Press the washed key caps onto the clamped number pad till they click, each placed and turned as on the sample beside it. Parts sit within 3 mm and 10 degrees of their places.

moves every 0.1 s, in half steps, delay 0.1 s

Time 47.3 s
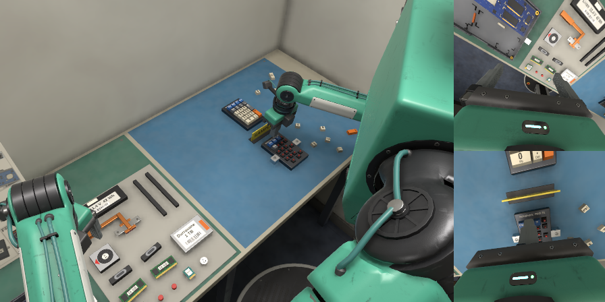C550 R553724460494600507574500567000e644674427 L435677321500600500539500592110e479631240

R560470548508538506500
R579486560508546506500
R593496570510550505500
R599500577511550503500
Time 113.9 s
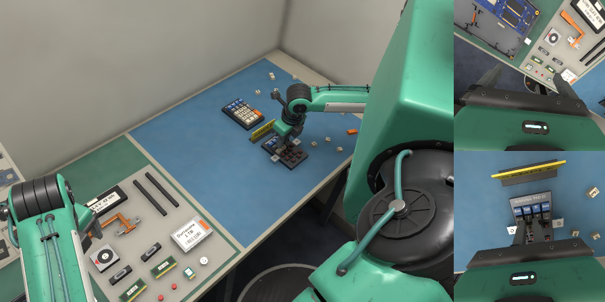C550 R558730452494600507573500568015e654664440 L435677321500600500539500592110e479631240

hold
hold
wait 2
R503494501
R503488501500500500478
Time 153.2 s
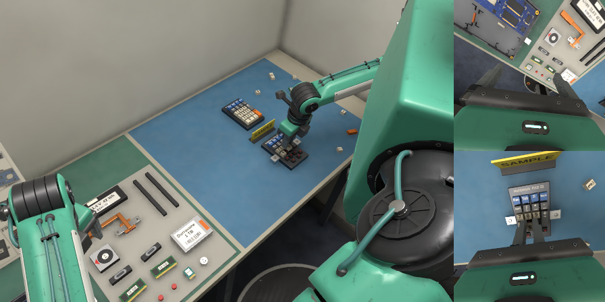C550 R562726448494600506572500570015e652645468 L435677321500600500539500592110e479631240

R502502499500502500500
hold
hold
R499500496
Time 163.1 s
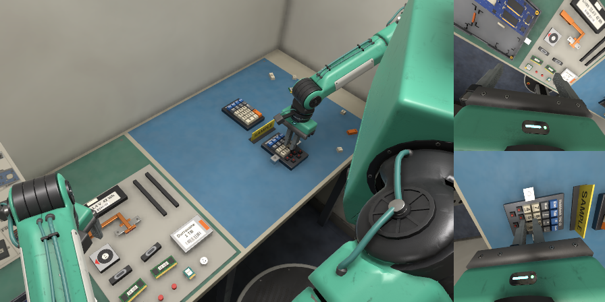C550 R565727448494600494432500573015e645631483 L435677322500600500539500592110e479631240

R501510497
R501510497500500500500
R501508497500500500510
R502504499500500500508
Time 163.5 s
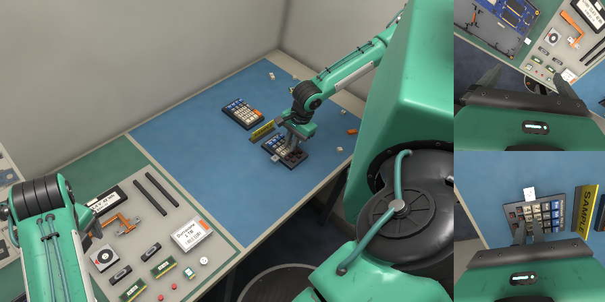C550 R565729448494600494431500573015e645632482 L435677321500600500539500592110e479631240

hold
R500500500
hold
hold
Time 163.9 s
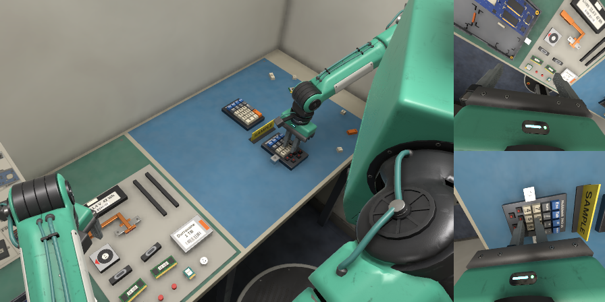C550 R565730448494600494431500573022e645632482 L435677321500600500539500592110e479631240

R502492499
R502488499500500500478
R501490497
hold
hold
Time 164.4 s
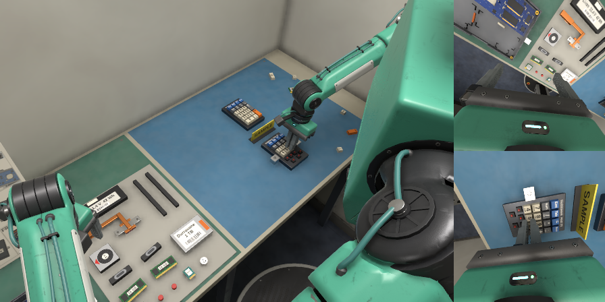C550 R565728448494600494431500573000e645631482 L435677322500600500539500592110e479631240

R502500499
R502504499
R502510499
R500516500
R499518498
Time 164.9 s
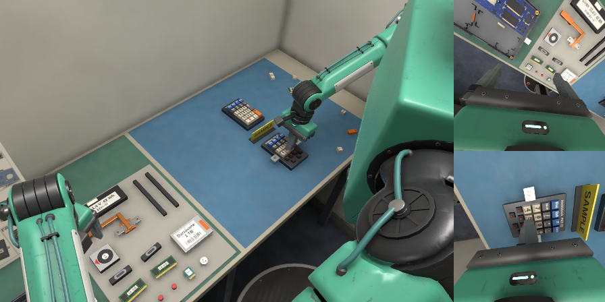C550 R565729448494600494431500573000e645632482 L435677322500600500539500592110e479631240

R501524497
R501530497
R502532499
hold
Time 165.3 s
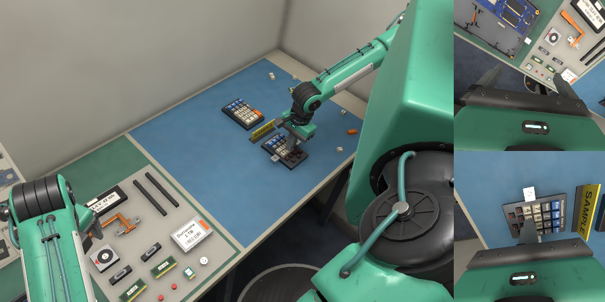C550 R565730448494600495431499573000e644633481 L436677321500600500539500592110e479631240

hold
hold
R502512499
R502494499
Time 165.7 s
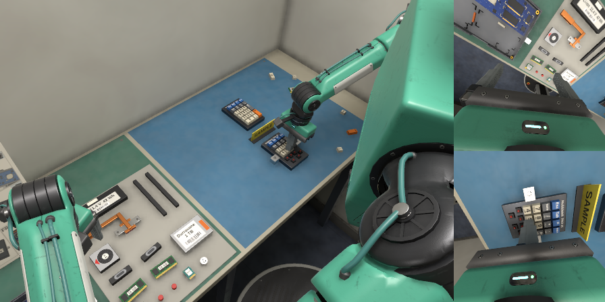C550 R565730448495600495431500573000e644633481 L435677321500600500539500592110e479632241

R503484501499498503500
R508476504499492503500
R526470515499478503500
R544466532500462500530
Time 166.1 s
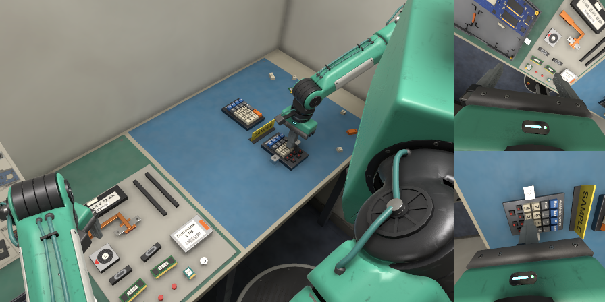C550 R566727449494600494428500570000e644630483 L435677322500600500539500592110e479632240

R564470553500448500500
R580478570500438500500
R594488581500434500500
R601496582500434500500
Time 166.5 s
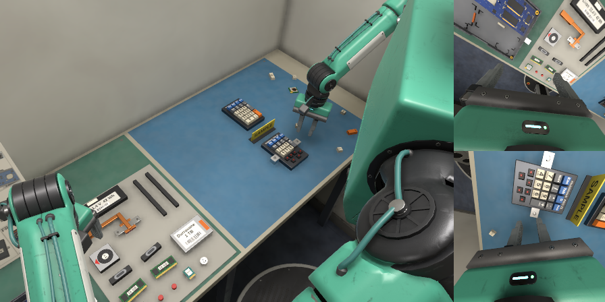C550 R580721461497600492407500536030e644607492 L435677322500600500539500592110e479631240

R604498584500434500500
R602498584500432500500
R602498584500432500500
R601498582502432499500
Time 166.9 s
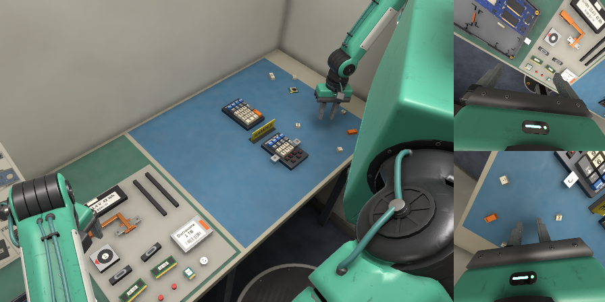C550 R601721479501600491401500487030e639584497 L435677322500600500539500592110e479631240

R593502577502434499500
R584506569502438499500
R571520556500444500500
R554534543500450500500
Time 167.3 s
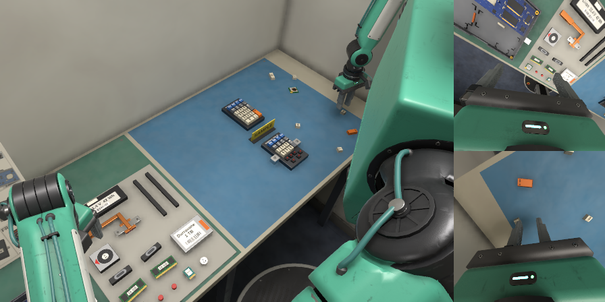C550 R620723495505600493417500444030e633576498 L435677322500600500539500592110e479631240

R533536525500466500500
R518526511502482499500
R507514502
R502504499500498500500
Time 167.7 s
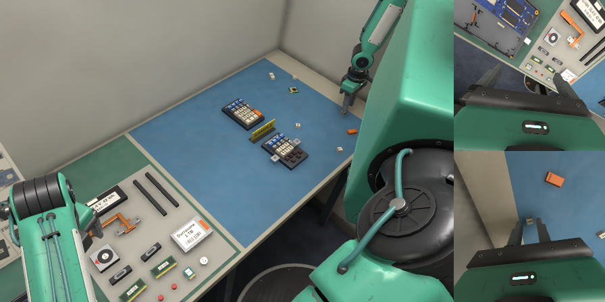C550 R626729501506600494431500428030e637583497 L436677322500600500539500592110e479631240

hold
hold
R503508495
R502518493
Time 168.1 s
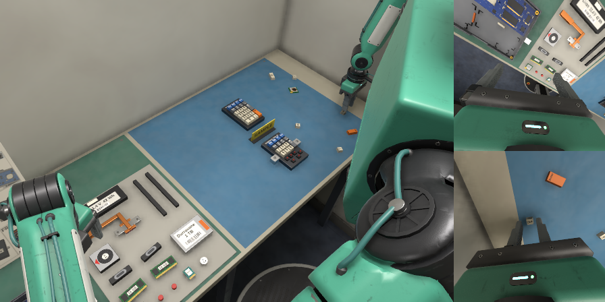C550 R626730501506600494431500428030e637584497 L435677322500600500539500592110e479631240

R502524493
R500522494
R501516496
R501510497
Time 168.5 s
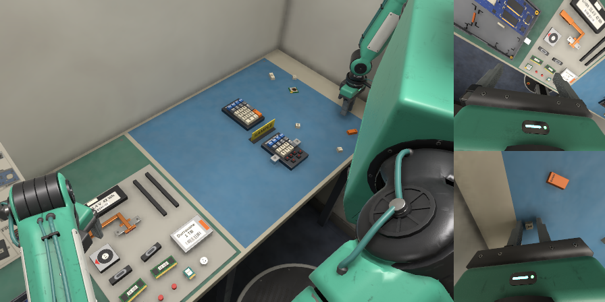C550 R626735500506600494431500428030e641589496 L436677322500600500539500592110e479631240

hold
hold
R499498498500500500470
hold
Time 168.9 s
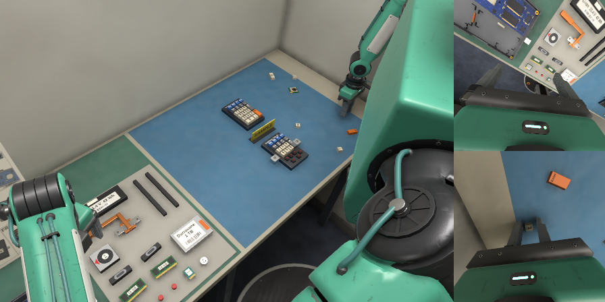C550 R626736500506600494431500428030e642591495 L435677322500600500539500592110e479631240

hold
hold
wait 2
R501484497
R501466497502502499500
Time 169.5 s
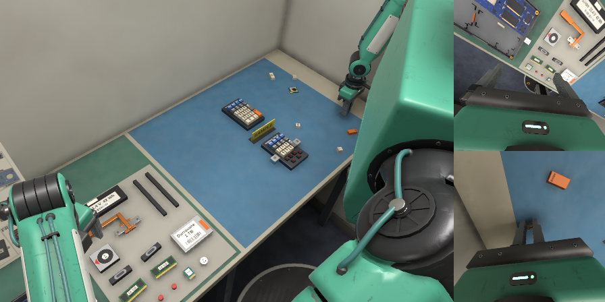C550 R626736500506600494431500428014e642591495 L435677322500600500539500592110e479631240

R492446490502508499500
R480436479500518500500e451432516
R462442460498536501500e455444511
R442458439498550501500e484470501
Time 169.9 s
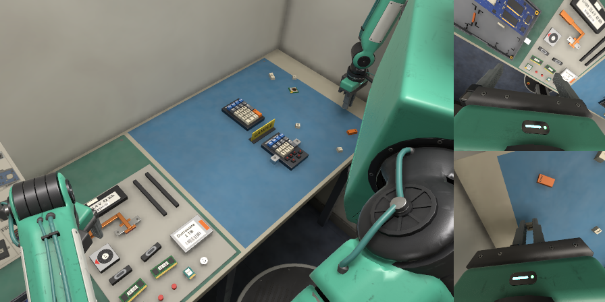C550 R623725497506600494424500435014e634580498 L435677322500600500539500592110e479631240

R421478421500560500500
R412490411500562500500
R405500405499564503500
R403500406498564501500
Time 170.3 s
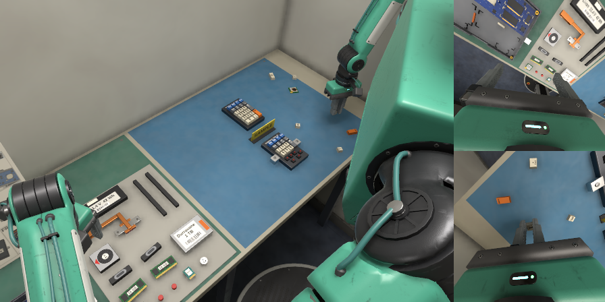C550 R606721481503600492404500472014e635578497 L435677322500600500539500592110e479632240

R401500404500564500500
R401500404500562500500
R403500406500562500500
R404500407500564500500
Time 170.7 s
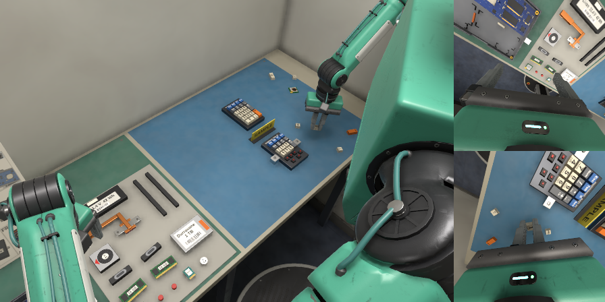C550 R585721461499600491402500518014e642595495 L435677322500600500539500592110e479632240

R407502411501564502500
R415506416501560502500e504644442
R433518432498554501500
R452526451500544500500
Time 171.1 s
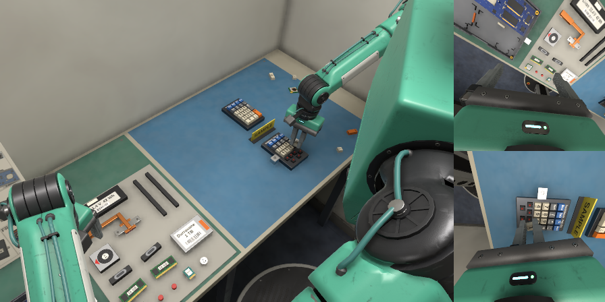C550 R566722443495600493420500560014e644624486 L435677322500600500539500592110e479632240

R474524471500528500500
R489516487500512500500
R499508496
hold
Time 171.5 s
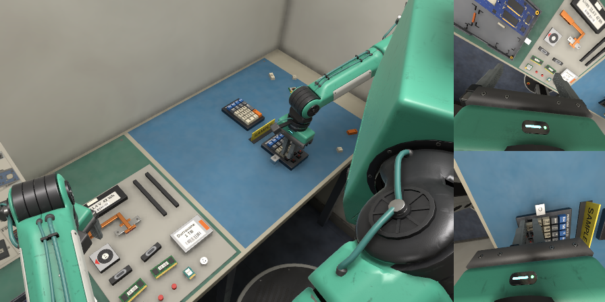C550 R561727438494600494432500573014e643639478 L435677321500600500539500592110e479631240

R502500499
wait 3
R502500499
R502504499
R502508499
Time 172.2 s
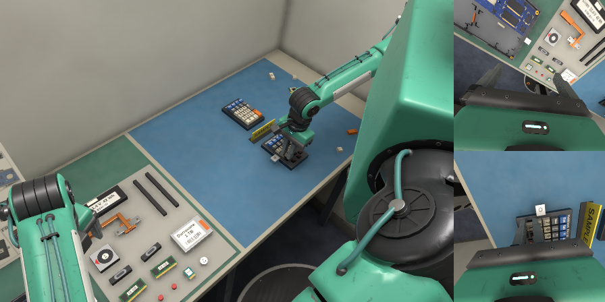C550 R561727438494600494431500573014e643640478 L435677321500600500539500592110e479631240

R502512499
R502510499
R502506499500500500510
R502502499500500500508
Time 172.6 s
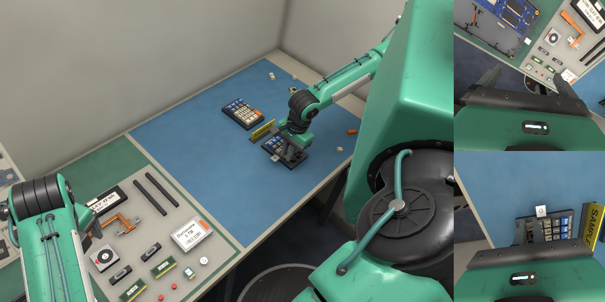C550 R561729438494600494431500573014e643641477 L435677321500600500539500592110e479631240

hold
hold
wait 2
R502494499
R502488499500500500478
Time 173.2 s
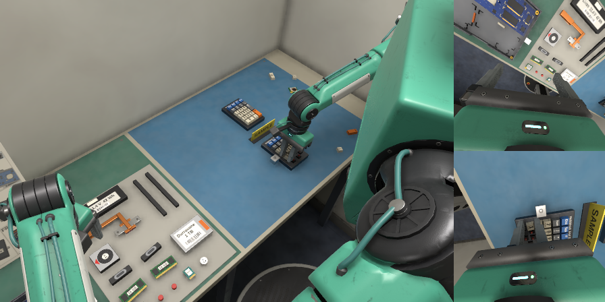C550 R561730438494600494431500573022e643641477 L435677321500600500539500592110e479631240

hold
hold
hold
hold
R499504498
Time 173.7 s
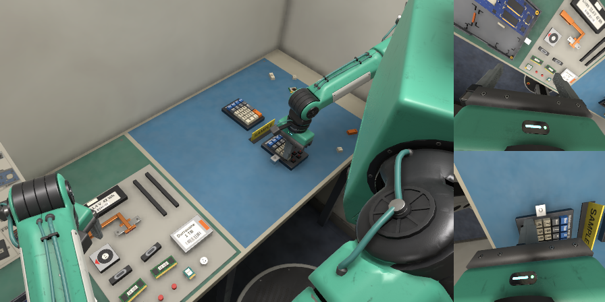C550 R561728438494600494431500573000e643640477 L435677321500600500539500592110e479631240

R501510497
R502514499
R502518499
R502524499
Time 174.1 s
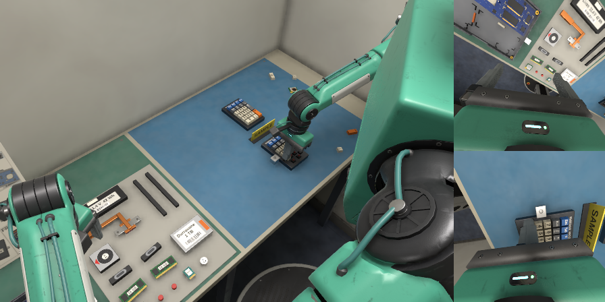C550 R561730438494600494431500573000e643641477 L435677321500600500539500592110e479631240

R502530499
R502532499
hold
hold
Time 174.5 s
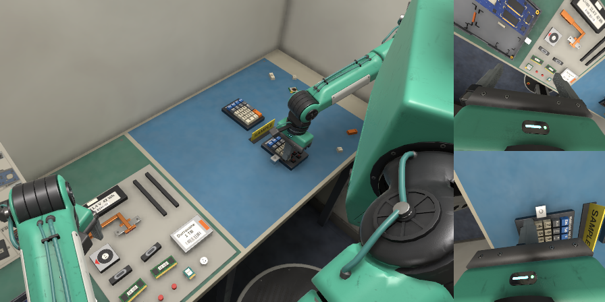C550 R561730438494600495431500573000e642642476 L436677321500600500539500592110e479631240

hold
R504512499
R502494499
R502482499
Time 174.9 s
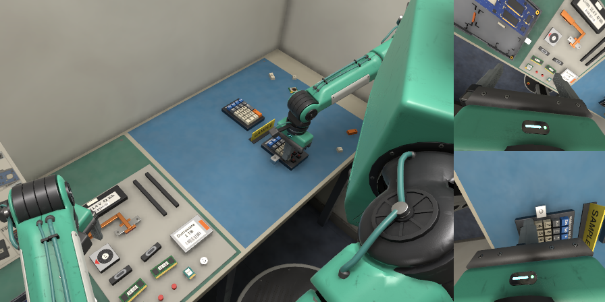C550 R561730438495600495431500573000e642642476 L435678321500600500539500592110e479632241

R503470501
R508458510501504502500
R508452525501508502530
R511458553500514500500
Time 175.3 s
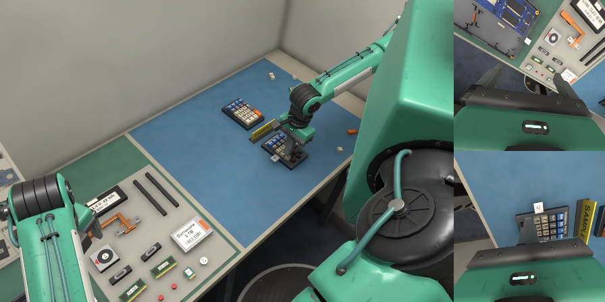C550 R561723440494600495433500574000e643637479 L435677321500600500539500592110e479631240

R516470579500518500500
R521484607500520500500
R526494622500522500500
R526498630500524500500
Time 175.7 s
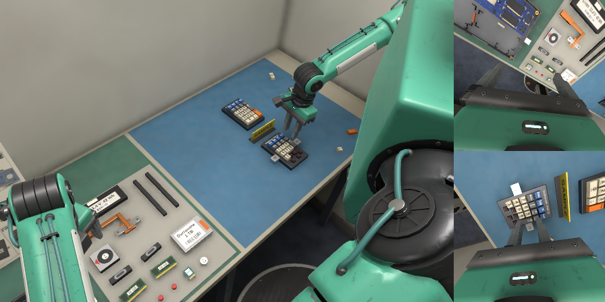C550 R565718458493600495443500582030e645621487 L435677322500600500539500592110e479631240

R527498632500522500500
R527498632500522500500
R526498630502522499500
R527498632502522499500
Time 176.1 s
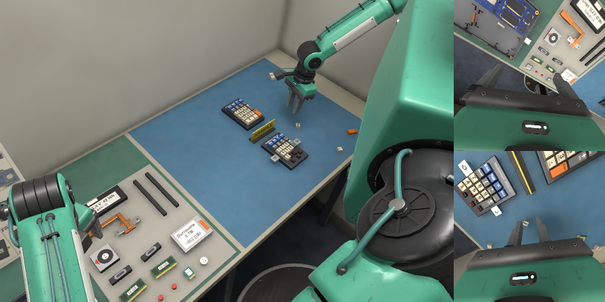C550 R570718486492600496458501591030e643602493 L435677322500600500539500592110e479631240

R529498632501522502500
R526498630501522502500
R526498630502524499500
R527500626502524499500
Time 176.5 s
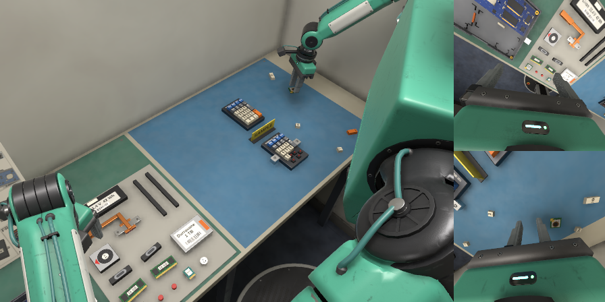C550 R575718515491600497473500596030e642596495 L435677322500600500539500592110e479631240

R527500626502522499500
R523504621502522499500
R522514611502522499500
R518534587500518500500
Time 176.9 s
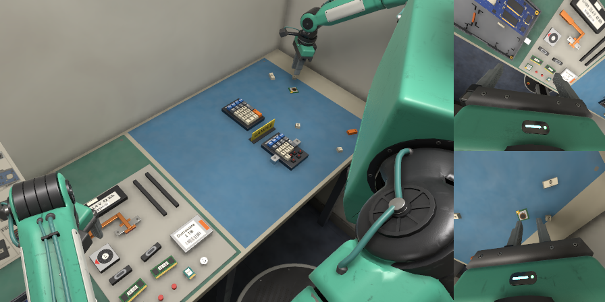C550 R580718542491600499490500599030e642607493 L435677322500600500539500592110e479631240

R512550561499514498500
R506548532501508497500
R501534510
R500516500
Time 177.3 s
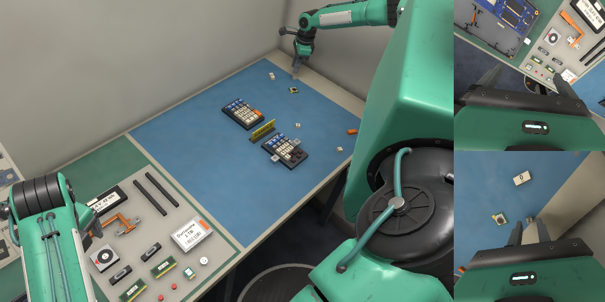C550 R582728555491600499499501600030e635625490 L435677322500600500539500592110e479631240

hold
hold
hold
R499508496
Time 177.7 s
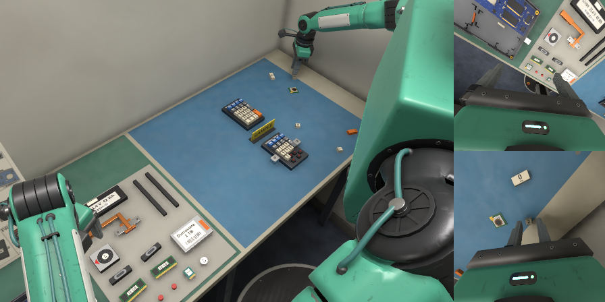C550 R582729554491600500499500600030e633627489 L435677322500600500539500592110e479631240

R499518496
R498524494
R501522496
R501516496
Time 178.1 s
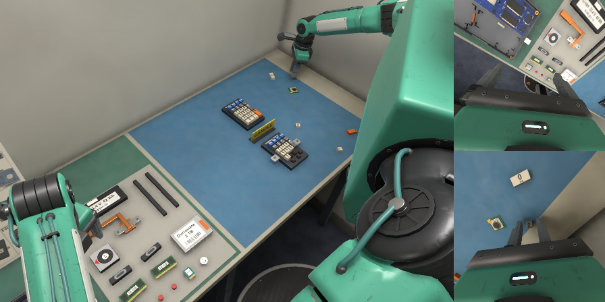C550 R581733554491600500499500600030e632630488 L435677322500600500539500592110e479631240

R501508497
hold
hold
R501498497500502500470
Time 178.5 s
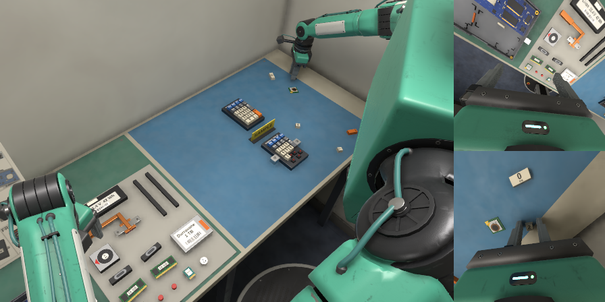C550 R581736554491600500499500600030e630632488 L435677322500600500539500592110e479631240

hold
hold
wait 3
R501480497
R503460495
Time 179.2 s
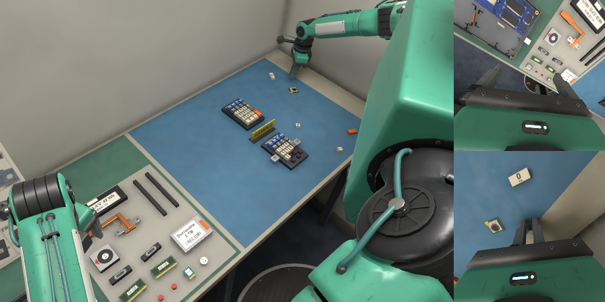C550 R582736554491600500500500600014e630632488 L435677322500600500539500592110e479631240

R503434489501502502500
R499424473501506502500
R494428449500514500500
R490448425500520500500
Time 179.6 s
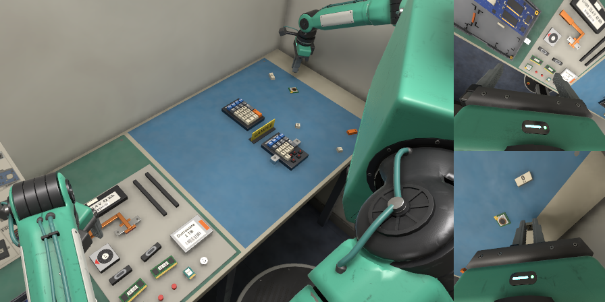C550 R581724552491600501502499600014e638621490 L435677322500600500539500592110e479631240

R484470402498522501500
R483488384498524501500
R482498375498524501500
R481498373499524503500
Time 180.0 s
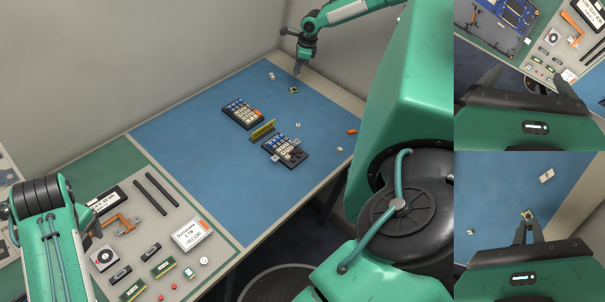C550 R578717532492600502517499599014e643602494 L435677322500600500539500592110e479631240

R481498372499526503500
R481498372498526501500
R481498373498526501500
R481498373498526501500
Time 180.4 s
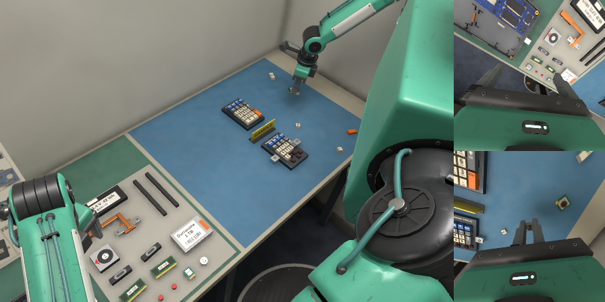C550 R574718505492600503535500594014e642595495 L435677322500600500539500592110e479631240

R481498373500526500500
R481498373500524500500
R479498374498524501500
R479500374498526501500
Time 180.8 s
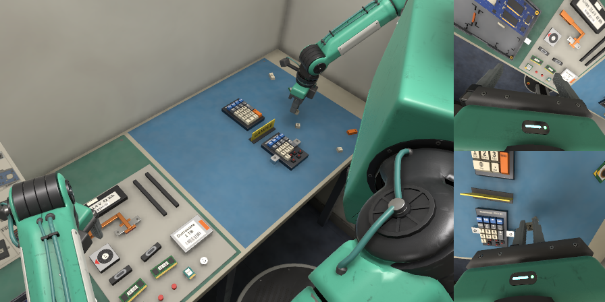C550 R570718479493600505552499586014e645605492 L435677322500600500539500592110e479631240

R481504380500526500500
R483512392500524500500
R488528411500520500500
R491540434500516500500
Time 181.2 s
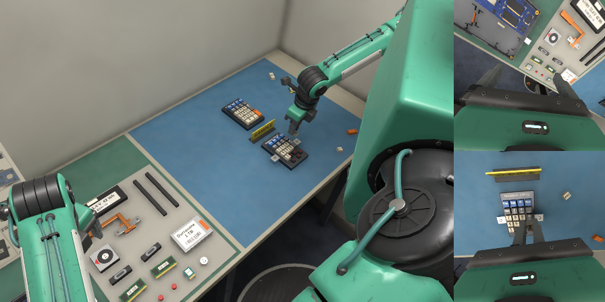C550 R566719454494600506567500575014e649627482 L435677322500600500539500592110e479631240

R496538461500510500500
R499528484500506500500
R503514495
hold
